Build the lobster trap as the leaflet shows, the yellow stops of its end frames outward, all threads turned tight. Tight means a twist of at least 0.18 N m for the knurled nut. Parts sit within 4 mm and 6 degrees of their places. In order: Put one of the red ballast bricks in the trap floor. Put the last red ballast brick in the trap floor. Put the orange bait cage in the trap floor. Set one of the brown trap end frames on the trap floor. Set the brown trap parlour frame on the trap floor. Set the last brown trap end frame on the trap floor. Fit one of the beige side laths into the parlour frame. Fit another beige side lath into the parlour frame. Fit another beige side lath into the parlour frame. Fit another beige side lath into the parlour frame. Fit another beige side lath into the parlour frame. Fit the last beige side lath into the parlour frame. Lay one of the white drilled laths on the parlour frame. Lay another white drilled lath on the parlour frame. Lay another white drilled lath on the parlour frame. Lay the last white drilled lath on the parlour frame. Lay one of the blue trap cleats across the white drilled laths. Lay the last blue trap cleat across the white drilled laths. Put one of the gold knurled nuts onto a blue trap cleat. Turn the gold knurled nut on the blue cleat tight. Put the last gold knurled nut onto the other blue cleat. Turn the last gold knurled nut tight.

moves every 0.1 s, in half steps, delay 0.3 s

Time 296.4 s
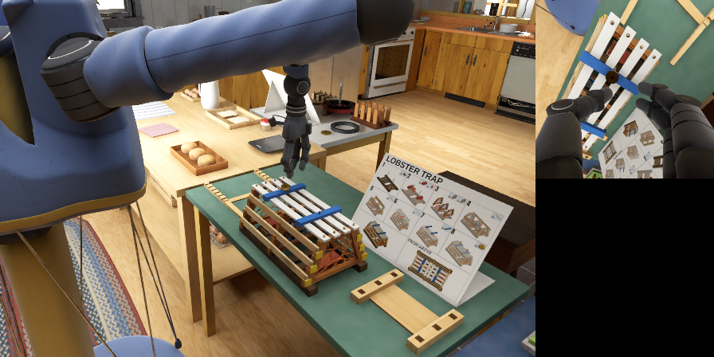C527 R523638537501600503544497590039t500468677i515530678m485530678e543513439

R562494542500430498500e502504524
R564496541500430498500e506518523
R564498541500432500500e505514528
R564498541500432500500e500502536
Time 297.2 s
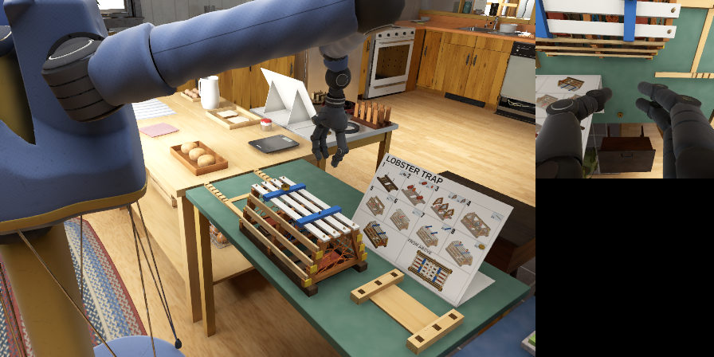C527 R554636555497600502442496582040t500468677i515530678m485530678e543510454

R565496543502432498500
R562506542502430498500
R562520540500430498500
R564544541500432498500e503562577
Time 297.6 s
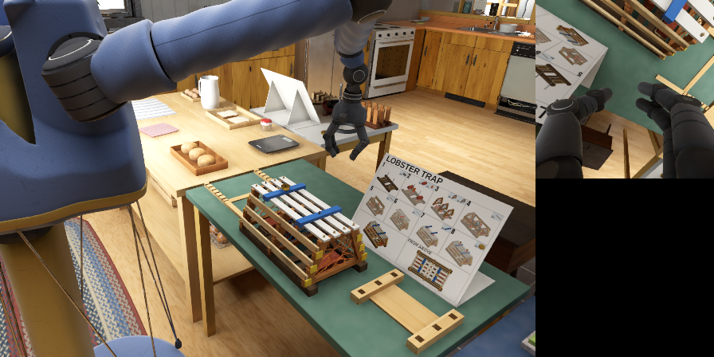C527 R568635564496600501410496543040t500468677i515530678m485530678e541506466

R565566543502434498500e511594571
R565582543502450498500e511618573
R567586543499468496500e504628579
R555588537499484496500e499630573
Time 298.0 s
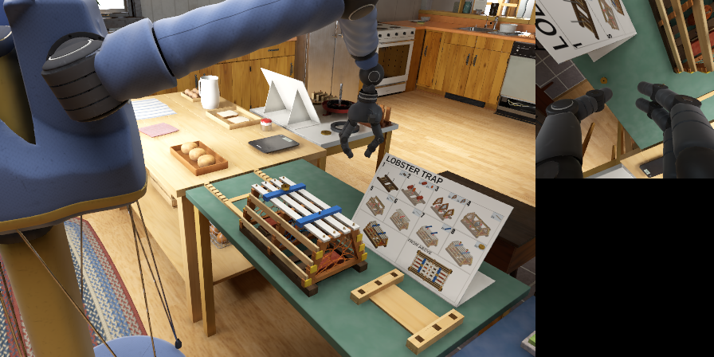C527 R581638571496600500400496500040t500468677i515530678m485530678e539509482

R539588528e492616568
R519582515
R503576506
R498574498
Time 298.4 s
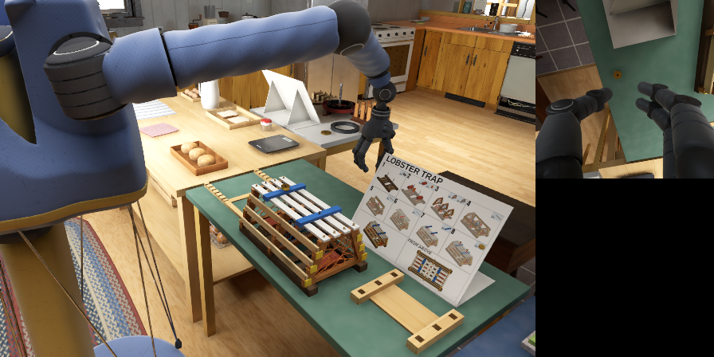C527 R597657581496600499406496467040t500468677i515530678m485530678e540530497

R494574499
R494568499e494586521
R494556501e491584518
R495534497e493558518
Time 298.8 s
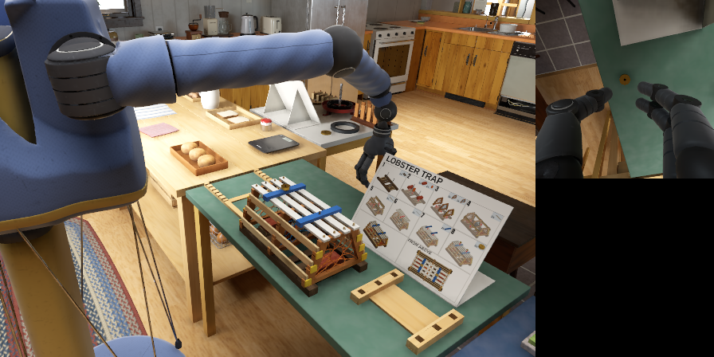C527 R600674583496600499406496467040t500468677i515530678m485530678e539543503

hold
hold
R494498499500500500500
R496500501
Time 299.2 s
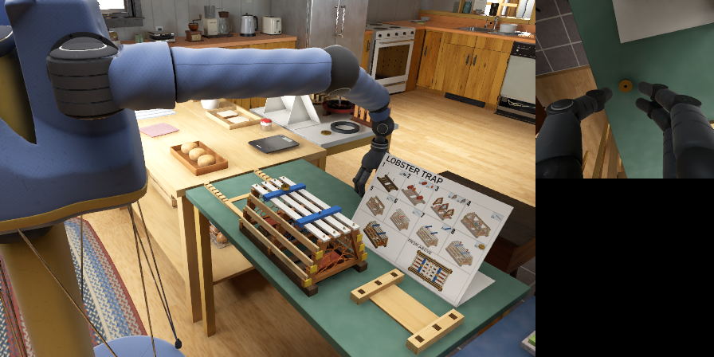C527 R600685584497600499406496467040t500468677i515530678m485530678e538554504

hold
hold
hold
R493520497
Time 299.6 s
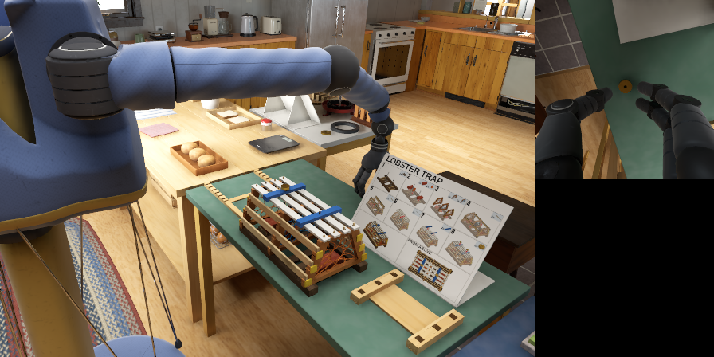C527 R600685583497600499406497467040t500468677i515530678m485530678e538554504

R493542495
R493548495
R495536497
R496518499
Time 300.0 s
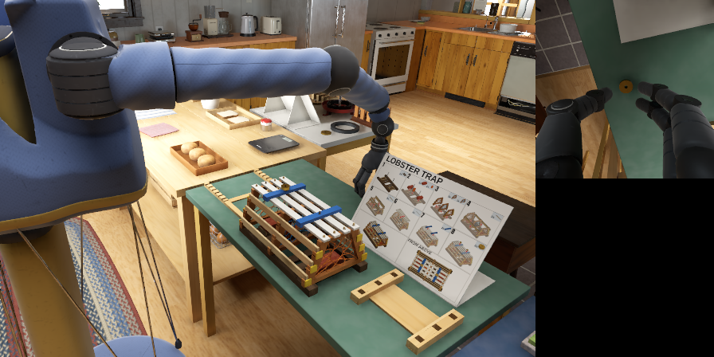C527 R600686583497600499406497467040t500468677i515530678m485530678e538555505

hold
hold
Rt500504500i500496500m500496500
Rt500512500i500489500m500488500
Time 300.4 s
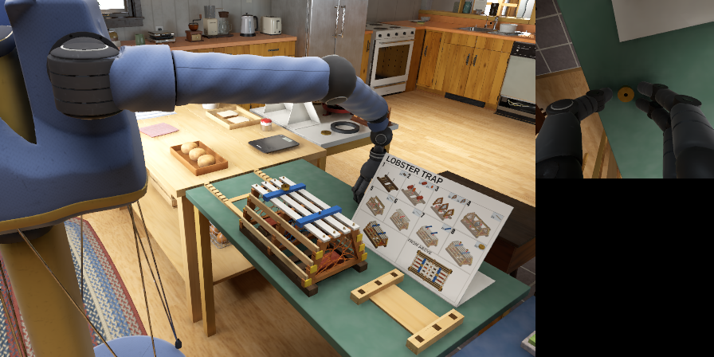C527 R600694583497600499406497467039t500468676i515530678m485530678e538560506

Ri500489500m500488500
Rt500502500i500499500m500498500
Rt500505499i500496499m500496499
Rt500507497i500494498m500495498
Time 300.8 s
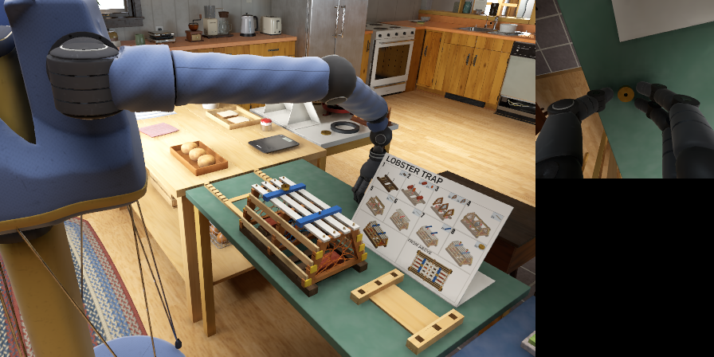C527 R600694583497600499406497467032t500472677i515526678m485526678e538560505

Rt500508497m500494498
Rt500507498
hold
hold
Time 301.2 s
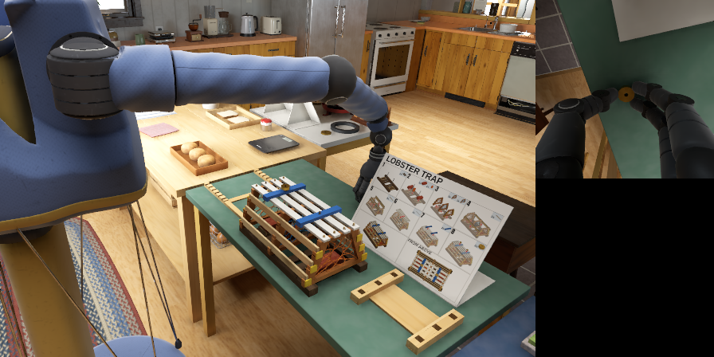C527 R600694583497600499406497467019t500478676i515520677m485520678e538560505

R496480499
R496458499
R496436499
R494428499
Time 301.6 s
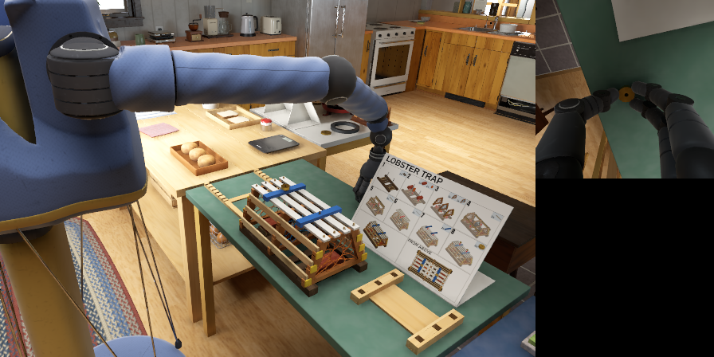C527 R600694583497600499406497467018t500479676i515520677m485519677e538560505

R496424499
R498424498
R496426501
R496426499
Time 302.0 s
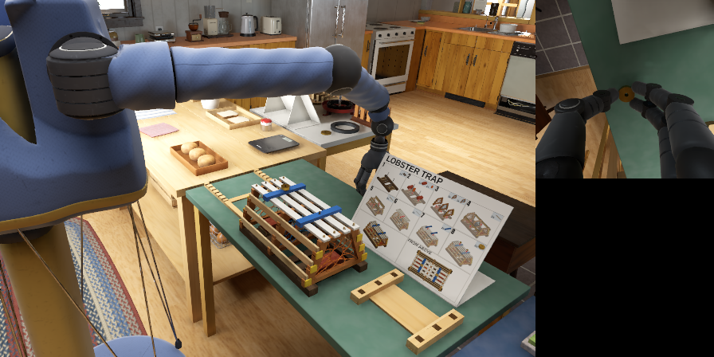C527 R600683583497600499406497467018t500479676i515520677m485519677e539552502

R490422492
R484416480500496500500
R476402470500482500500e505438460
R468390459498468502500e501424457
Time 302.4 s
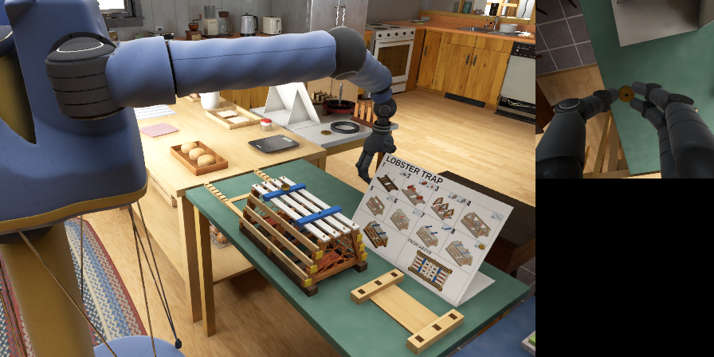C527 R600667583497600499406497467018t500479676i515520677m485519677e540541499

R464382456498460502500e496416454
R461388454498454502500
R456418445498442502500
R449456432498430502500
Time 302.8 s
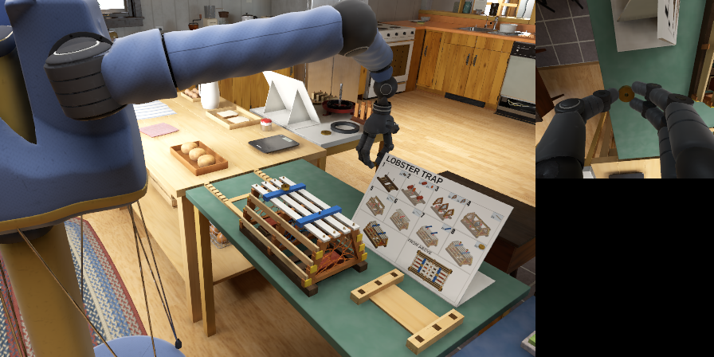C527 R596646577498600499410498456018t500479676i515520677m485519677e541524488

R443490421498420502500
R441506419498416502500
R437514418498416500500
R437516418500416500500e509506411
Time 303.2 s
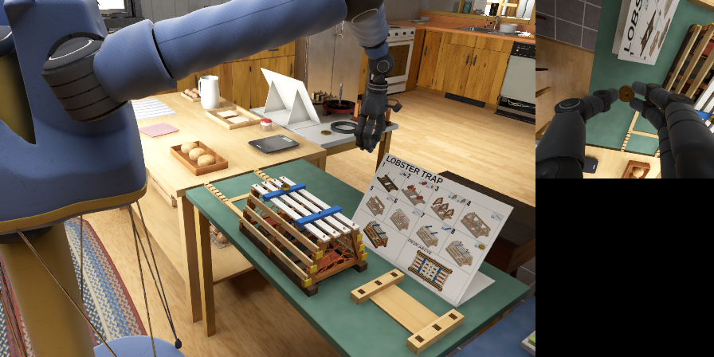C527 R587629565499600498436498423018t500479676i515520677m485519677e540506473

R437514420500418502500e508514409
R439516417498418502500e509528405
R439514419498416502500e506526410
R437514418498416502500e503530404
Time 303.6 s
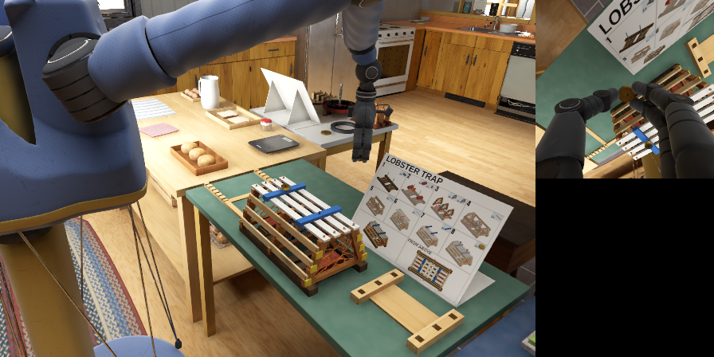C527 R576631549501600497485498401018t500479676i515520677m485519677e539499455

R437512420498416502500e501532402
R439514419498416502500e494522410
R439514419498418502500
R437514420500422502500
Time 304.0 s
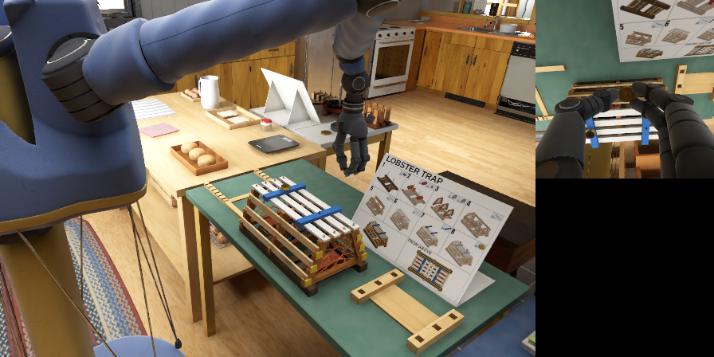C527 R562635529502600498552498414018t500479676i515520677m485519677e539501435

R436518416500444500500
R436524416498470500500
R453534439498488502500e496552430
R474540468e506568452
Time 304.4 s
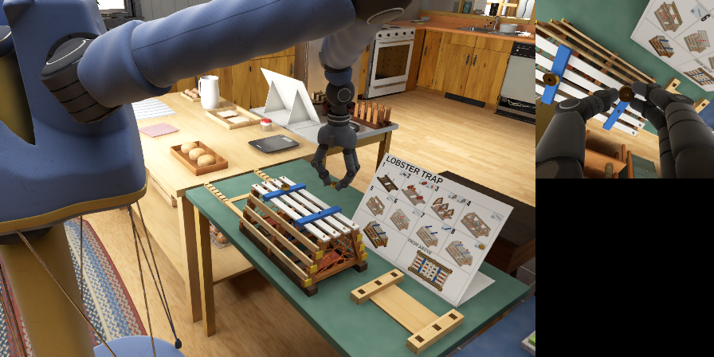C527 R549638512502600500591498459018t500479676i515520677m485519677e536501417

R490528492e508554474
R496510501
hold
hold
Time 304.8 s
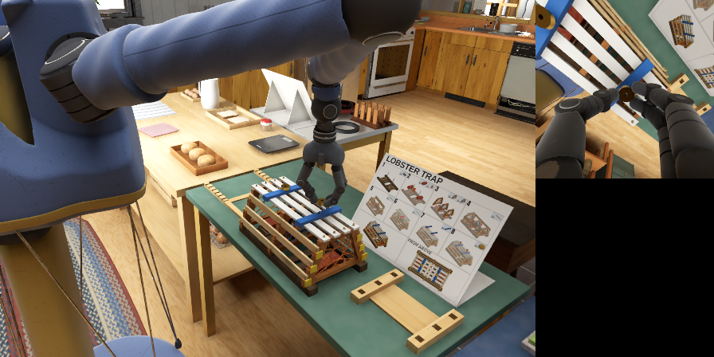C527 R540645498502600500596498472018t500479676i515520677m485519677e534509404

hold
hold
hold
hold
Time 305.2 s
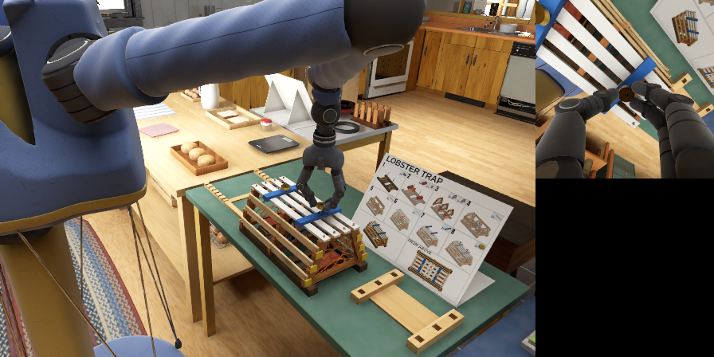C527 R540646498502600500596498472018t500479676i515520677m485519677e534511403

R494504503
R492508501500502498500
R492510501
R494508501i500494498
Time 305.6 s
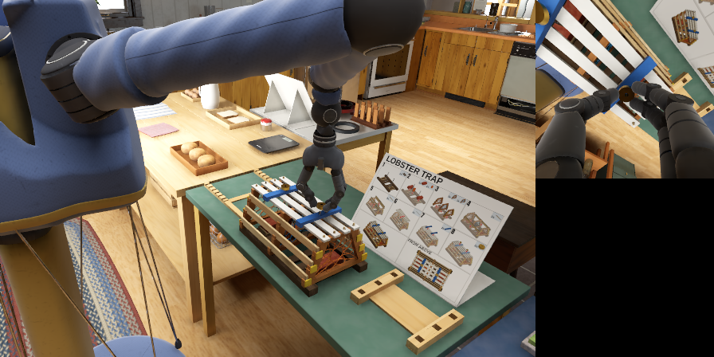C527 R540646498502600500596498472018t500479676i515520677m485519677e534511403

R496506503
R498504502
R498504502
R496504503
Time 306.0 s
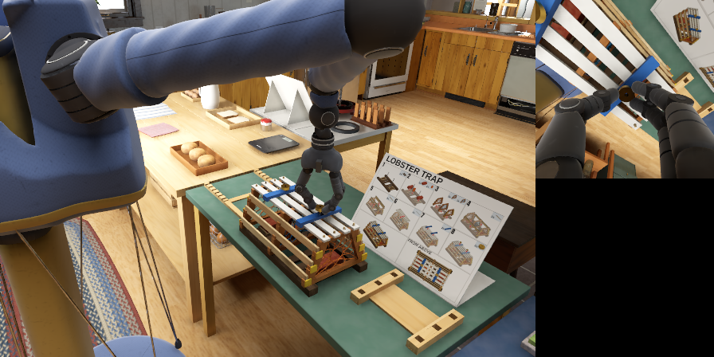C527 R539648498502600499596498471018t500479676i515520677m485519677e535512404

hold
hold
hold
R498500502500540500500
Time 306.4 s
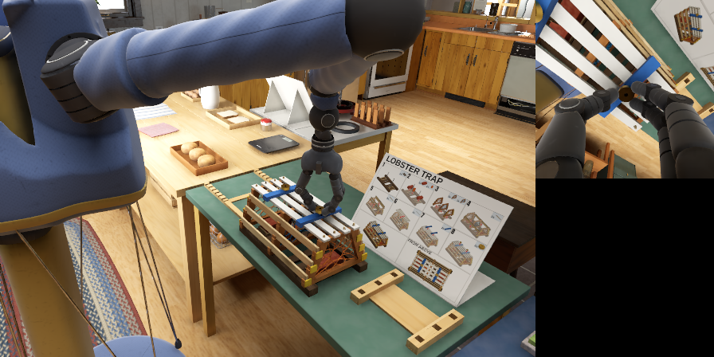C527 R539649498502600499596498471018t500479676i515520677m485519677e535513404

R499500504500578500500e504526487
R499500504500596500500e504526489
R499500504500600500500e503522491
R501500504500602500500
R501500504500602500500e502526487
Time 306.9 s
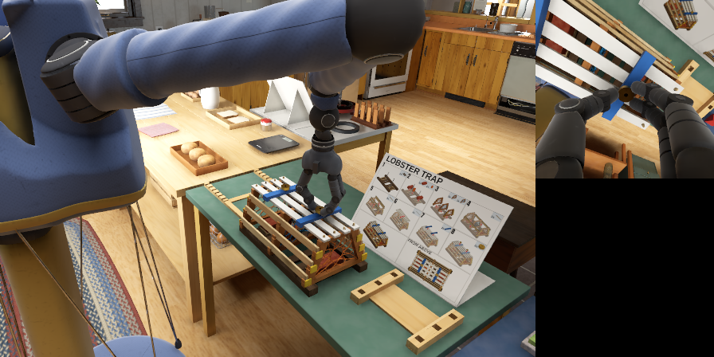C527 R539649498502600499584498446018t500479676i515519677m485519677e536514404

R500500502500600500500
R500500502500600500500e501526484
R500500502500602500500
R500500502498602500500e501528484
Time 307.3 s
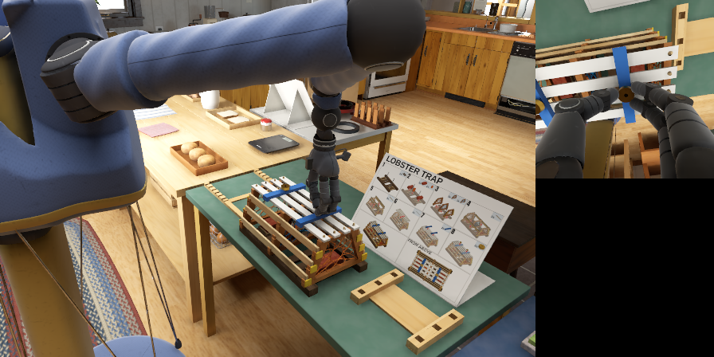C527 R540649498500600498527498404018t500479676i515519677m485519677e537517404

R500500500498602500500e499526482
R500500500500602500500
R500500500500600500500e496524478
R500500498500600500500
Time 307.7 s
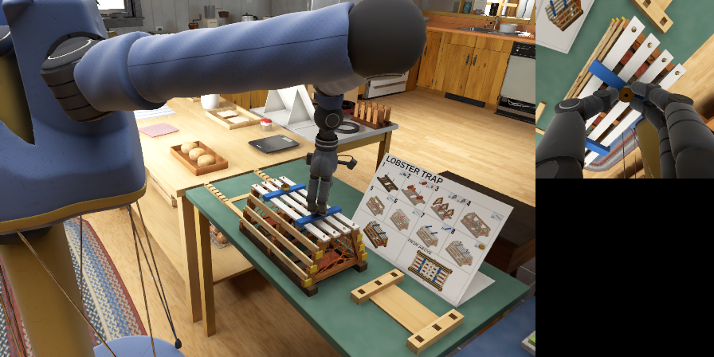C527 R540649498499600498463498407018t500479676i515519677m485519677e537520403

R498500498500602500500
R498500498498602500500e498530476
R498500498498602500500e496520480
R496500499500600500500
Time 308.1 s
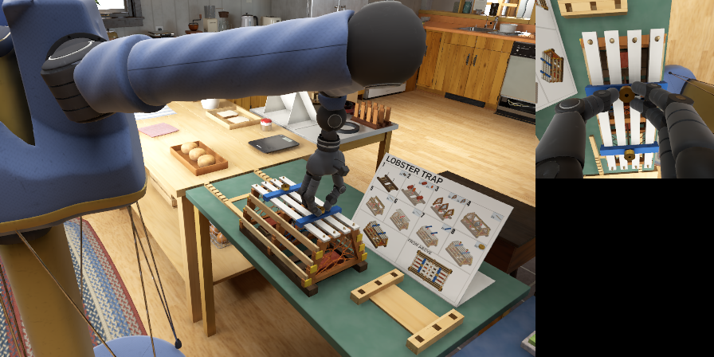C527 R541649498497600500407497464018t500480676i515520677m485520678e536523400

R496500499500600500500
R496500499500598500500e494524479
R496500499500596500500
R494500499500596500500
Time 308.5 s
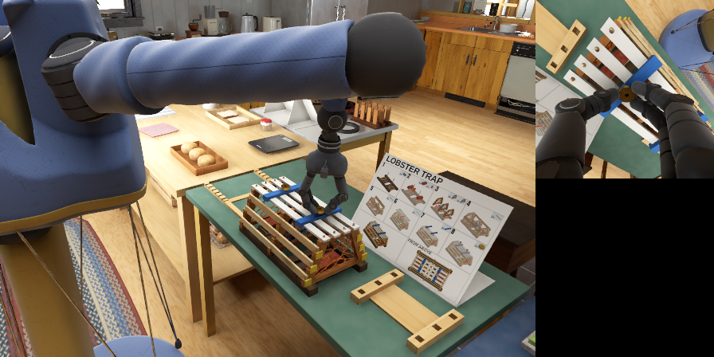C527 R541649497497600501407497537018t500480676i515520677m485520678e536526397

R494500499500596500500e495522483
R494500501500596500500
R494500501500596500500
R494500501500596502500e496520491
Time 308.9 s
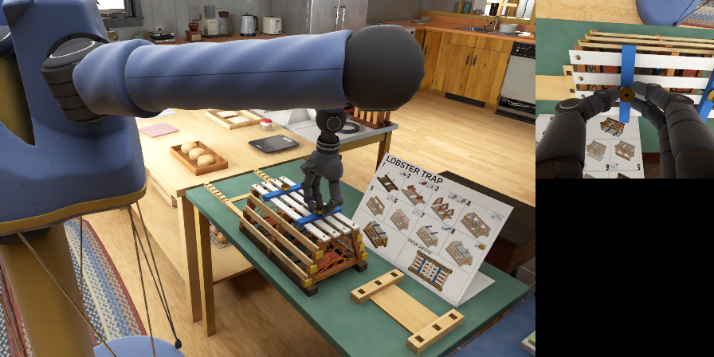C527 R540649497498600503454496589018t500480676i515520677m485520678e535529394

R494500503500596502500
R494500503500596500500
R494500503498596500500e501518494
R495500505498596500500
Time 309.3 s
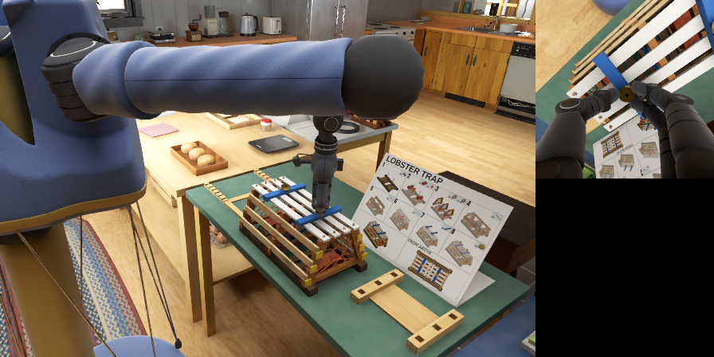C527 R540650497500600504522497597018t500480676i515520677m485520677e535531393

R495500505500576500500t500503499i500497500m500498500e499508494
R496498503500538500500t500501500i500501500m500501500e496498491
R496498501500510500500t500499500i500502500m500502500
Rt500498500i500503500m500503500e495502493
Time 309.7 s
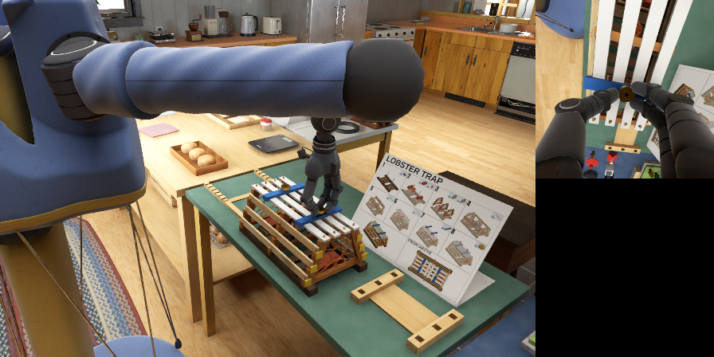C527 R540650497502600502580497560018t500479676i515520677m485519677e536533394

Rt500497500i500503500m500504500
Rt500497500m500503500
Ri500502500
Rt500498500i500501500m500501500
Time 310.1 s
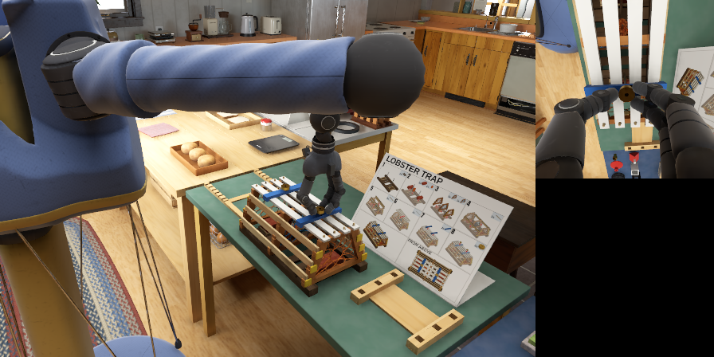C527 R539649497502600502589497545021t500478676i515522677m485521678e536531395

Rm500501500
R498498502i500501500e497498492
Rt500499500e496496491
hold
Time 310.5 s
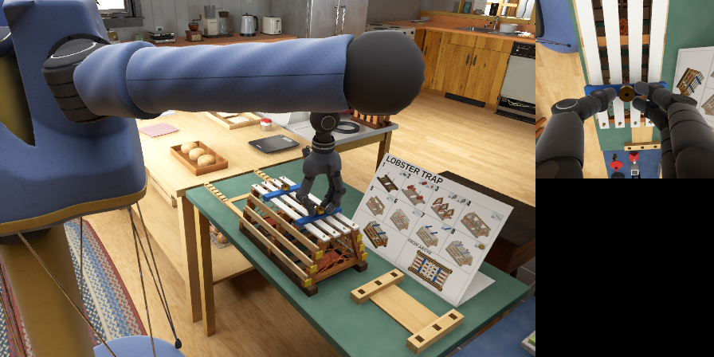C527 R539650497502600502589497546028t500474676i515525678m485524678e536530395

hold
R496498503
hold
R496498503500480500500
R496496503500440498500e494500489
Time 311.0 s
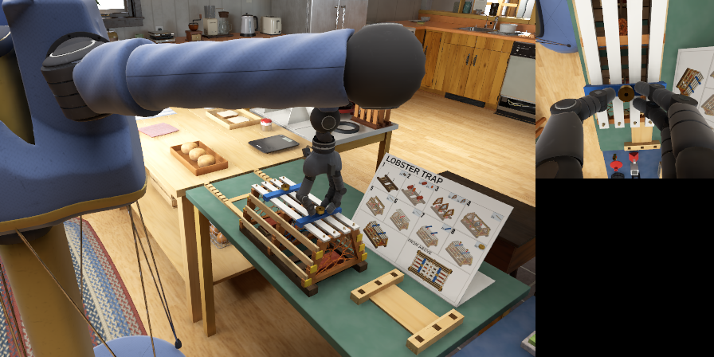C527 R540649497502600502589497546030t500473677i515525678m485525678e536529395

R498496502500412498500
R498496502500406498500
R498500502500406500500e495504485
R498500500500404500500
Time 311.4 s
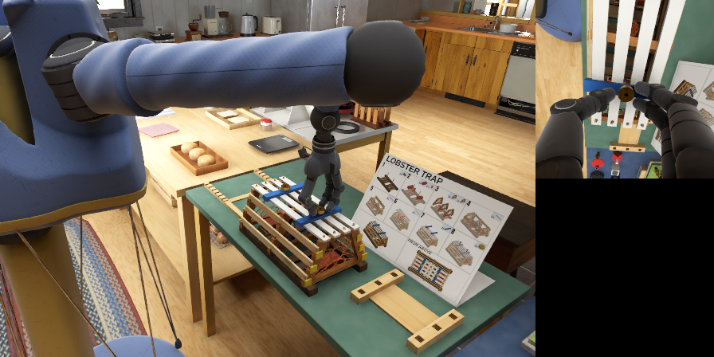C527 R540649497502600503573497569030t500473677i515525678m485525678e536528395

R498500502500404500500
R498500502500404498500e497500492
R498498502500402498500
R498498502500402498500
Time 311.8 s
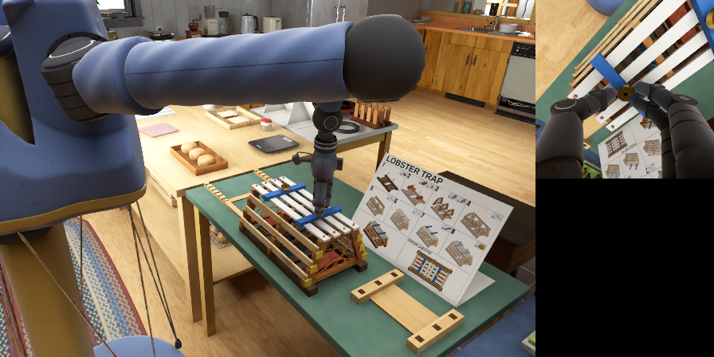C527 R540649497500600504511496599030t500473677i515525678m485525678e535526395

R496500503500402500500e498498498
R496500503500402500500
R499498504500402498500
R499498504500404498500e501494506
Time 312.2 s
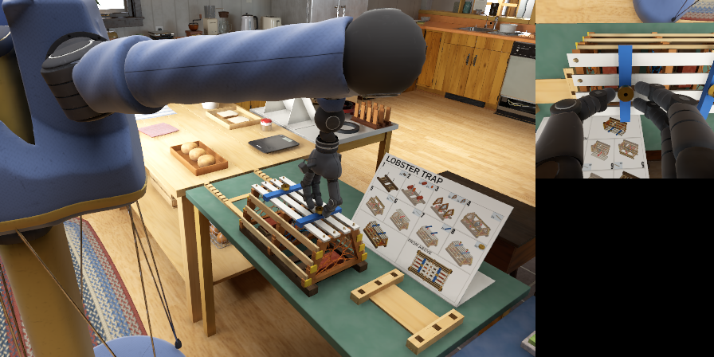C527 R540649497499600503443496582030t500473677i515525678m485525678e535524395

R499498504500404498500
R497498505500402500500
R496500503500402500500e501496508
R496500503500402498500
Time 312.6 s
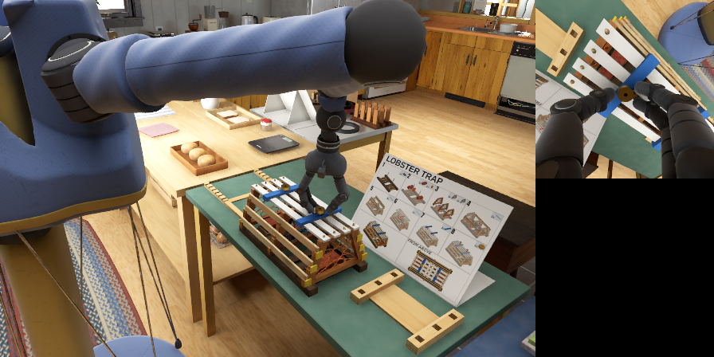C527 R540649498497600502403497525030t500473677i515525678m485525678e535521398

R496498503500400498500
R494498503500398498500e501496506
R494500503500398498500
R495500505500398498500
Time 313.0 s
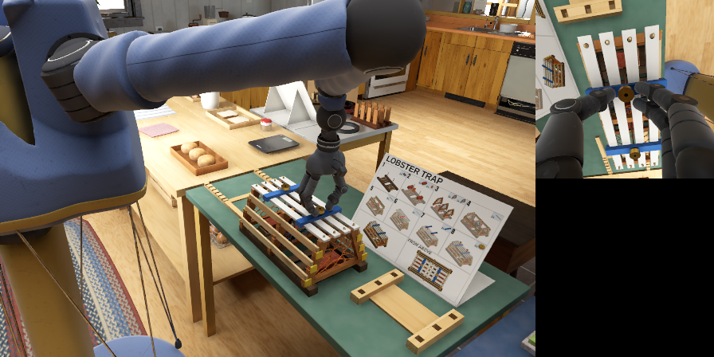C527 R541649498497600500411498454030t500473677i515525678m485525678e536517401

R494498503500398500500e499494504
R494498503500398500500
R494498501500400498500
R494500501500402498500e497498496
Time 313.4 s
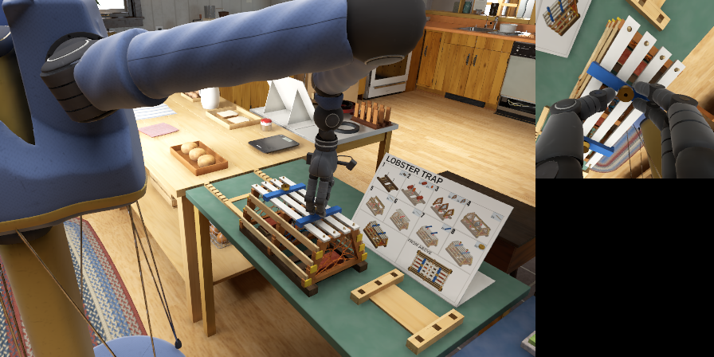C527 R540649498499600499466498406030t500473677i515525678m485525678e536514404

R496500501500402500500
R496498503500402500500
R494498501500402500500t500503500i500498500m500497500e496498491
R494500499500402498500t500505500i500496500m500496500
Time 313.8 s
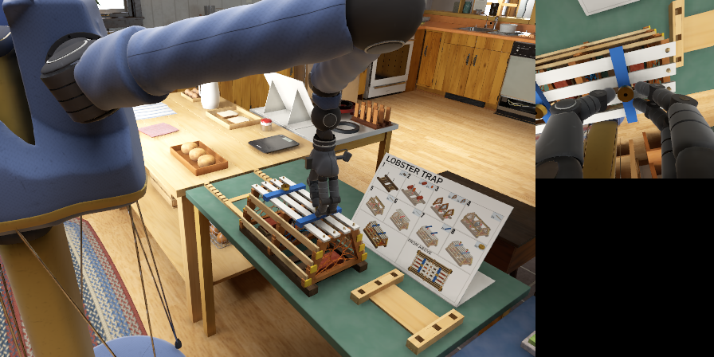C527 R540649498501600498538498408030t500473677i515526678m485525678e536510406

R496500501500404498500t500505500m500496500
R496500501500424500500t500505500i500496500m500496500
R496500501500462500500t500499500i500496500m500497500
R498500500500510500500t500507497i500496498m500496498e504540475
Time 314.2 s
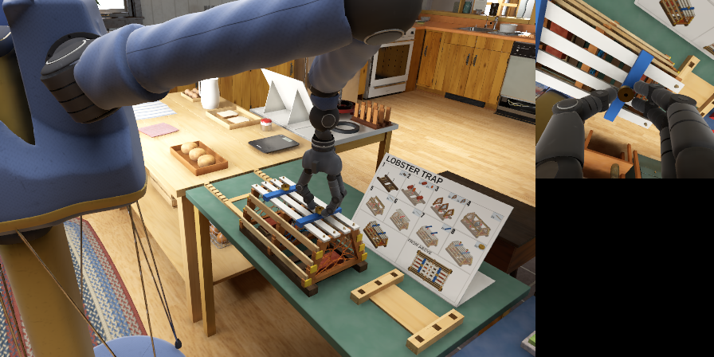C527 R539649498502600500590498456024t500477677i515523678m485522678e535507407

R498500502500554500500t500516493i500491496m500490496e507552472
R498500502500580500500t500518493i500490496m500489496
R499498504500590500500t500513495i500493498m500493498e504528489
R499498504500596500500t500516494i500491497m500491497
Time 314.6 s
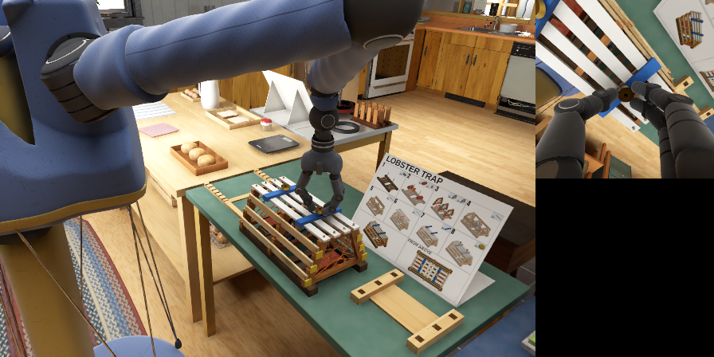C527 R539649498502600500595498470018t500478676i515519677m485519677e535509405

R498498502500600500500t500517493i500490497m500490496e502522489
R498498502500600500500t500518493i500489496m500489496
R500498502500600500500t500517493
R500498500500600502500i500490496e500526486
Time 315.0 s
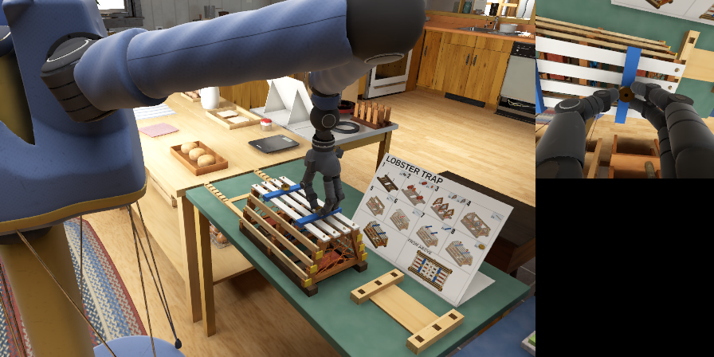C527 R540650498501600499557498418017t500480676i515519677m485518677e536514404

R498498500500598502500
R498498500500598500500
R498498500498598500500t500515494i500491497m500490497e501528482
R498498500498598500500
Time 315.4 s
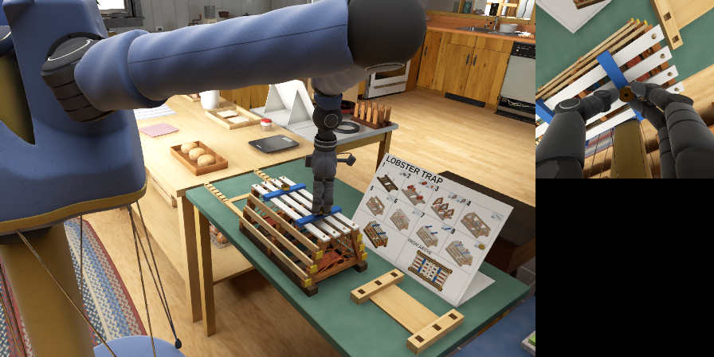C527 R540649498499600499487499401016t500480676i515519677m485518677e536516404

R496498499500598500500e496524478
R496500499500598500500
R496500499500598500500e496524476
R496498499500596502500e495512483
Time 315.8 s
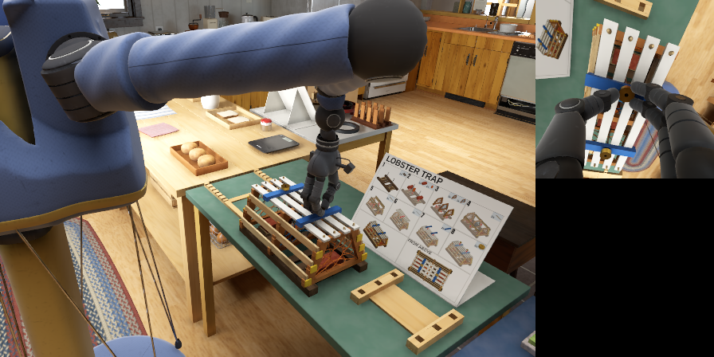C527 R541650498498600499425498434016t500480676i515519677m485519677e537520402

R496498499500596502500e495510481
R494500501500596500500
R494500501500598500500e496524476
R494498501500598500500t500514494i500492497m500491496
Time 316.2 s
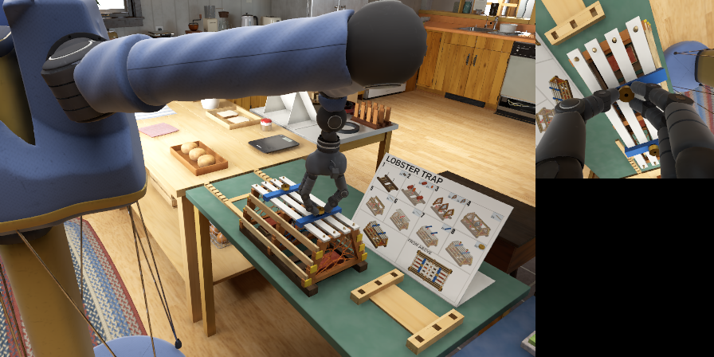C527 R541649498497600501400497499016t500480676i515519677m485519677e536522399

R494498501500598500500e495520481
R494500501500598502500t500514495
R492498503500596502500i500491497
R492498503500594502500t500515494m500490496e498520486
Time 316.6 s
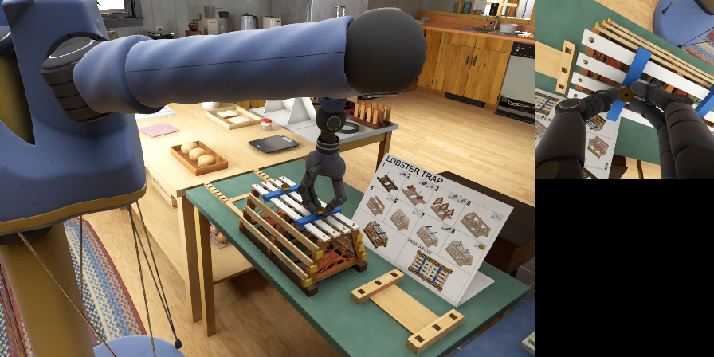C527 R541650497498600503424497565016t500480676i515519677m485519677e535524396

R494500503500594500500e498516488
R494498503500596500500
R494498503500596500500
R495500505500594500500e500522488
